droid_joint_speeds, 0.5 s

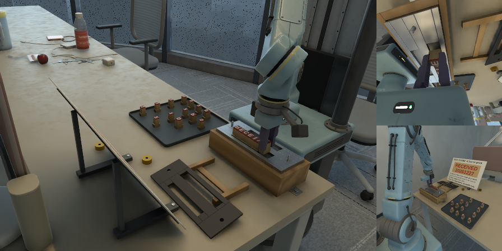R joints -25 23 12 113 -20 52 117, 427 249 841, -1 0 -100, 100 -1 -1, 17. Torso joints 370. Camera 931 608 1211, -54 -69 -49, -80 59 5

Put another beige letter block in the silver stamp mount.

[0.01, 0.02, 0.00, 0.04, 0.02, -0.07, 0.01, 0.87, 0.000]
